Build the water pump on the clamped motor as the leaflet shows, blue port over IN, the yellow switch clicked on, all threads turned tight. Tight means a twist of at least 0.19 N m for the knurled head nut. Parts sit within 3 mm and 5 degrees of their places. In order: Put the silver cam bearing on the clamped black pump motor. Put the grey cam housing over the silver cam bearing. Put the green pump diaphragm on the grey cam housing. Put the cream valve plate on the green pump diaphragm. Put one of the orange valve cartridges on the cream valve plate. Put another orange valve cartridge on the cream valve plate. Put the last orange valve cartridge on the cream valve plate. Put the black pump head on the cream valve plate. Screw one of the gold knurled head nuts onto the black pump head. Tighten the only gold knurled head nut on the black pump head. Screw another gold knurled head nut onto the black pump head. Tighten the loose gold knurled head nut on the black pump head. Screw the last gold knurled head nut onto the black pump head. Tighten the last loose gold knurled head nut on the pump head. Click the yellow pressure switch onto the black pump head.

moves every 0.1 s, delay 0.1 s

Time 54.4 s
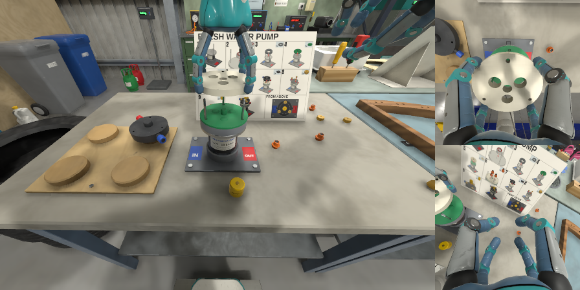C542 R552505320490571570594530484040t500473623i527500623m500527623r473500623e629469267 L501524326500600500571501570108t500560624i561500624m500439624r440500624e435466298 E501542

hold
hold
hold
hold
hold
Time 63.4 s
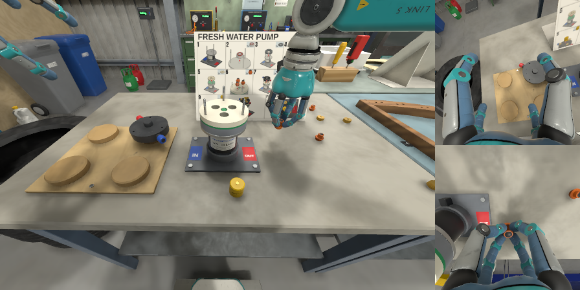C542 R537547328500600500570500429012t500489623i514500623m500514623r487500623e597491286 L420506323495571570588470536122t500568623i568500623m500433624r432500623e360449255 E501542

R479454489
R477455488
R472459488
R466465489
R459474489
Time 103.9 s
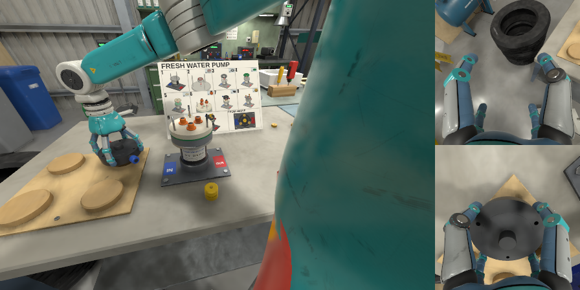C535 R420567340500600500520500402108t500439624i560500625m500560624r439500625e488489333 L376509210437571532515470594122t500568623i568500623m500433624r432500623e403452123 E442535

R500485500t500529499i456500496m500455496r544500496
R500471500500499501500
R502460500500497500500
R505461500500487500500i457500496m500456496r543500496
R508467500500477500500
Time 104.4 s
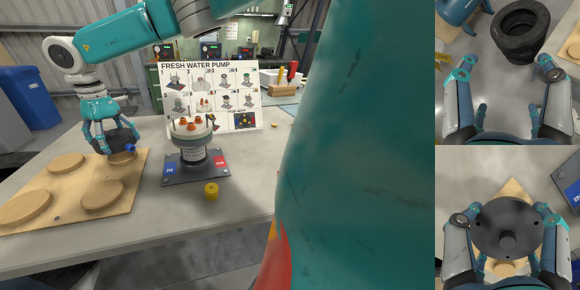C535 R421553340500600500529500404108t500439624i560500625m500560624r439500625e491481339 L376509210437571532515470594122t500568623i568500623m500433624r432500623e403452123 E442535

R510473500500471500500
R511477500500469500500
R511479500500468500500
R511480500500468500500t500528499i458500496m500457496
R512480499500468499500
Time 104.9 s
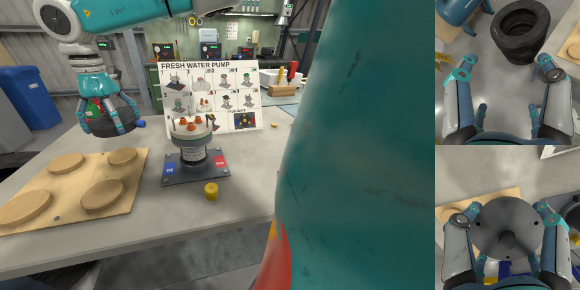C535 R426542341500600500573500432108t500439624i560500625m500560624r439500625e497474344 L376509210437571532515470594122t500568623i568500623m500433624r432500623e403452123 E442535

R513480499500468499500
R514480500500468500500i459500497r542500497
R514481500499467500500t500527500m500458497
R515482499499467500500
R516483498500468500500i460499497m500459497r541499497
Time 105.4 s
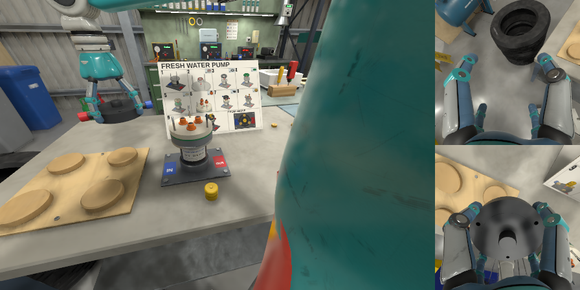C535 R434532341500600500600500494108t500439624i560500625m500560624r439500625e506467350 L376509210437571532515470594122t500568623i568500623m500433624r432500623e403452123 E442535

R517484498500468500500
R517485498500468500500
R518486498500468499500
R519487498500468499500
R519488498500468500500
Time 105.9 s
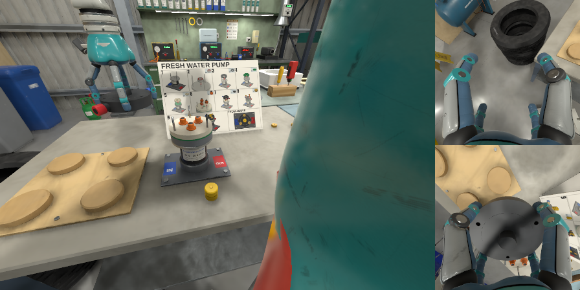C535 R444525340500600500585500553108t500439624i560500625m500560624r439500625e515463354 L376509210437571532515470594122t500568623i568500623m500433624r432500623e403452123 E442535

R520490497500468500500
R521491497500468500500
R521492497500468500500
R521494497499467499500
R522495496499467499500e517493503
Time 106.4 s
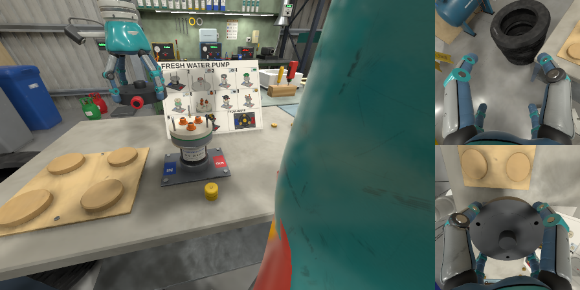C535 R453521339499600500544500590108t500439624i560500625m500560624r439500625e523461356 L376509210437571532515470594122t500568623i568500623m500433624r432500623e403452123 E442535

R522496496500468500500
R521497497500468500500
R522499497500468500500t500526500i461499497r540499497
R522500497500468500500
R522500496500468499500
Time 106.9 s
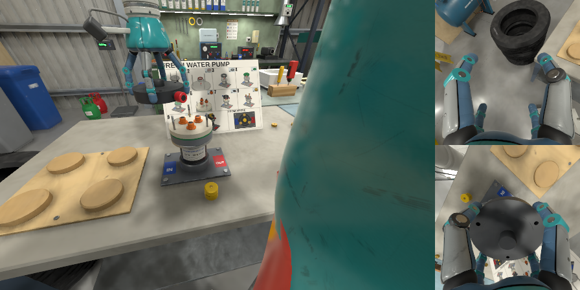C535 R466521337499600500478500597108t500439624i560500625m500560624r439500625e536458358 L376508210437571532515470594122t500568623i568500623m500433624r432500623e403451123 E442535

R522501496500468499500
R522502497500467500500
R521502497500468500500
R519502497500471500500
R517503497500475500500
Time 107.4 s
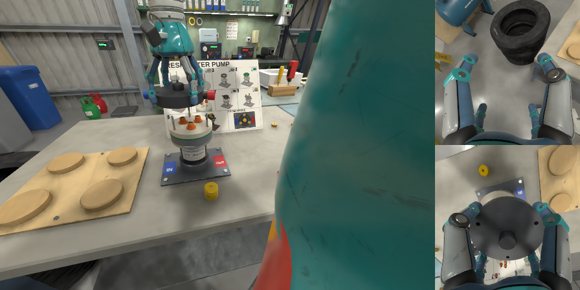C535 R478522335500600500426500568108t500439624i560500625m500560624r439500625e546458358 L376508210437571532515470594122t500568623i568500623m500433624r432500623e403451123 E442535

R511506498500484499500e508498500
R505509499500493499500
R501506499500498500500i461499498m499460497r540499498
R501501499
R501498499500500500500i461499497m499460497r540499497
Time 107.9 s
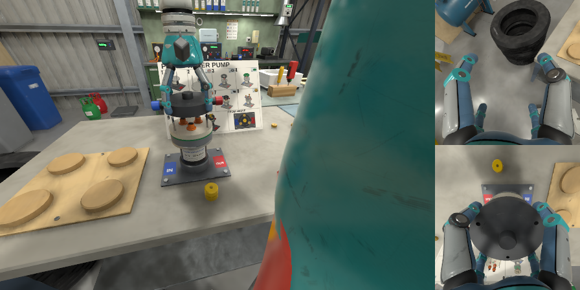C535 R481527335500600500417500555108t500439624i560500625m500560624r439500625e548458358 L376509210437571532515470594122t500568623i568500623m500433624r432500623e403452123 E442535

Ri461499497r540499497
Ri461499497r540499497
R500498500i461499497m499460497r540499497
Ri461499497m499460497r540499497
Ri461499497m499460497r540499497
Ri461499497m499460497r540499497
Ri461499497m499460497r540499497
Ri461499497m499460497r540499497
R501501500500500501500i461499497m499460497r540499497
R502504500499501502500i461499497m499460497r540499497
R502506500i461499497m499460497r540499497
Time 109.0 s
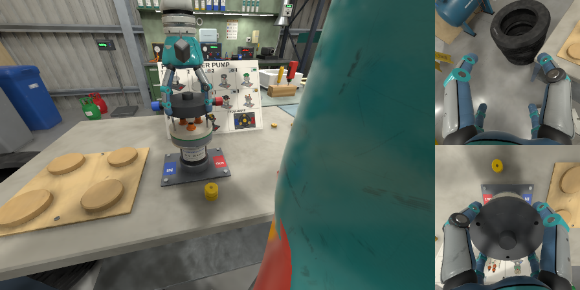C535 R481527335499600500417500555108t500439624i560500625m500560624r439500625e548458358 L376509210437571532515470594122t500568623i568500623m500433624r432500623e403452123 E442535

R501506500i461498497m499460497r540498497
R500506500i461498497m499460497r540498497
R501506500i461498497m499460497r540498497
Ri461498497m499460497r540498497
R501499499i461498497m499460497r540498497
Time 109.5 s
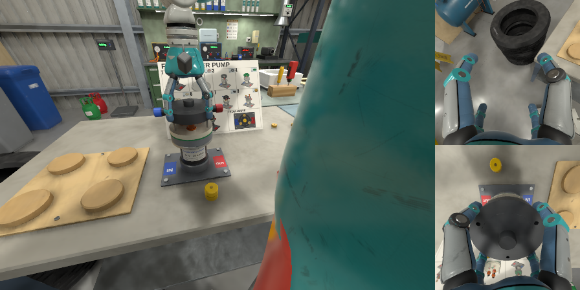C535 R481531335498600499417499556108t500439624i560500625m500560624r439500625e548460359 L376509210437571532515470594122t500568623i568500623m500433624r432500623e403452123 E442535

Ri461498497m499460497r540498497
Ri461498497m499460497r540498497
R501499499i461498497m499460497r540498497
R501503499i461498497m499460497r540498497
R501507500i461498497m499460497r540498497
R501510500i461498497m499460497r540498497
R501512499i461498497m499460497r540498497
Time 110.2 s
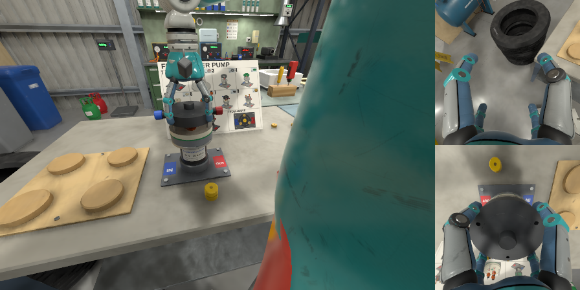C535 R481533335498600499417499556108t500439624i560500625m500560624r439500625e548461359 L376509210437571532515470594122t500568623i568500623m500433624r432500623e403452123 E442535

R501510499i461498497m499460497r540498497
R501507500i461498497m499460497r540498497
Ri461498497m499460497r540498497
Ri461498497m499460497r540498497
Ri461498497m499460497r540498497
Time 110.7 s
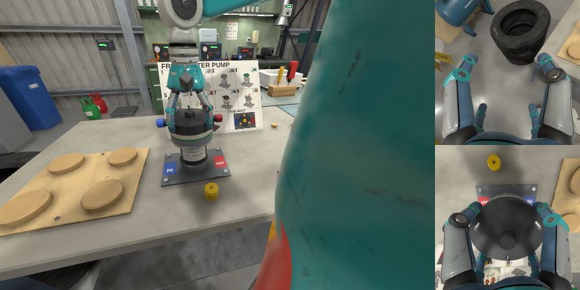C535 R481538335499600499417500556108t500439624i560500625m500560624r439500624e547464359 L376509210437571532515470594122t500568623i568500623m500433624r432500623e403452123 E442535

Ri461498497m499460497r540498497
R501501499t500520501i470499500m499469500r531499500
R501500500t500507501i490499501m500490501r510499501
Rt500499500i501500500m500501500r499500500
Rt500498500i502500500m500502500r498500500
Rt500497500i503500501m500503501r497500501
Rt500497500i503500501m500503501r497500501
R501497499r499500500
R501491499t500497499i501500499m500501499r499500499
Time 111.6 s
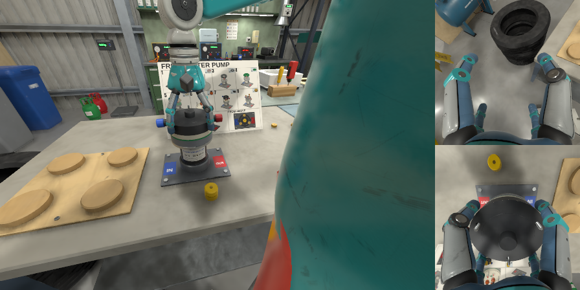C535 R481539335499600499417500556118t500435624i565500625m500566625r434500625e547464359 L376509210437571532515470594122t500568623i568500623m500433624r432500623e403452123 E442535

R500487500i501500499m500501499r499500499
R500490500i502500499m500502499r498500499e502501500
Rt500499500i502500499m500502499r498500499e503513500 Le500500500
Ri502500499e503520501
Re504522500 Le500502500
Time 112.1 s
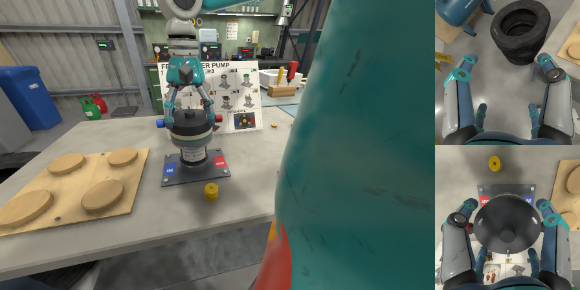C535 R481535335498600499417499556122t500432623i567500624m500567624r433500624e548465359 L376509210437571533515470594122t500568623i568500623m500433624r432500623e403452123 E442535

Re503523499
Rr499500500e504522499
Re503524498
Re502526497
R501499499e501526496
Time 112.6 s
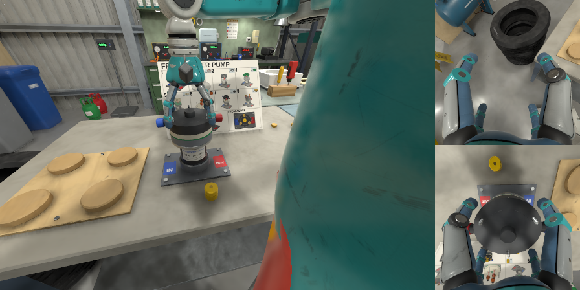C535 R481535335498600499417499556123t500432623i568500623m500568623r432500623e551480358 L376509210437571532515470594122t500568623i568500623m500433624r432500623e403452123 E442535

Re499530494
R501497500501500499500t500505500i496500500m500496500r504500500e500527495
R504483501t500512500i488500500m500489500r512500500e498508498
R508470504503501499500t500512500m500489500e501495501
R522470512506504499500t500508500i489500500m500489500r511500500e518483502
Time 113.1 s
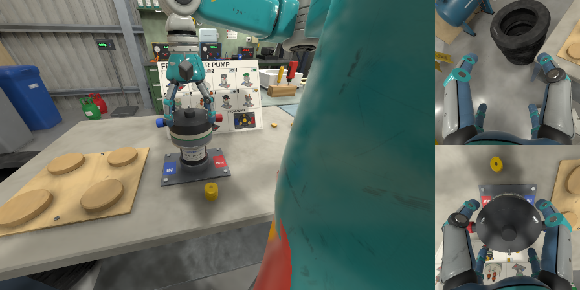C535 R482530335499600500417499556108t500440623i561500624m500561624r439500624e551488357 L376509210437571532515470594122t500568623i568500623m500433624r432500623e403452123 E442535

R537477520508506500500t500505500i489500500m500489500r511500500e540471500
R546485522509506501500t500504500i489500500m500489500r511500500e552464494
R547491520510506501500t500505500i489500500m500489500r511500500e554457488
R535496514508504501500t500507500i489500500m500489500r511500500
R523499508505502500500t500508500i488500500m500488500r512500500
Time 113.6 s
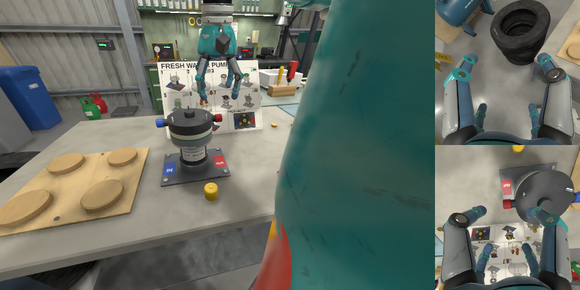C535 R500522345499599515423490563085t500448623i547500623m500546624r453500623e571473354 L376509210437571532515470594122t500568623i568500623m500433624r432500623e403452123 E442535

R517500507503502500500t500508500i488500500m500488500r512500500
R517500507503502501500t500508500i488500500m500488500r512500500
R516501504503501501500t500511500i494500500m500494500r506500500e513479489
R517501503503501500500t500512500i494500500m500494500r506500500e519519493
R526503509505503501500t500512500r504500500e530550488
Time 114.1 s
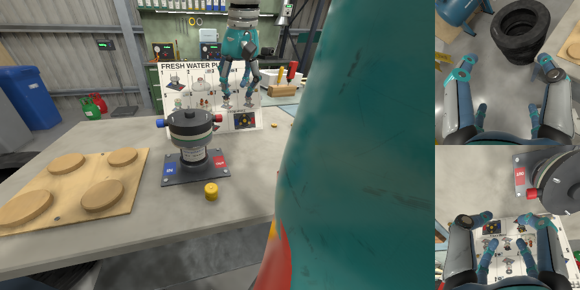C535 R512523349498597523426484565054t500463623i530500624m500530624r469500623e585460347 L376509210437571533515470594122t500568623i568500623m500433624r432500623e403452123 E442535

R536506513507505501500t500506498i487500496m500487496r513500496e538553479
R542508514507506501500t500504500i498500500m500498500r502500500e540543470
R545510515507506502500t500508497i489500496m500489496r511500496e544537460
R548512517505507502500t500500501i504500501m500504501r496500501
R549516519501507501500t500500501r496500501
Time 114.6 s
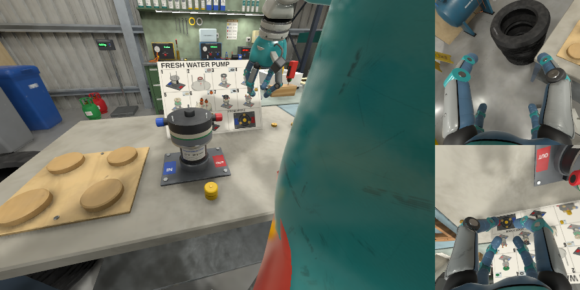C535 R532527357498594533433474570032t500475622i521500621m500521621r479500621e607483329 L376509210437571533515470594122t500568623i568500623m500433624r432500623e403452123 E442535

R548519521497506501500
R545520522494506501500
R542522524491506501500
R539525528490506501500
R534526531490507501500e496507503
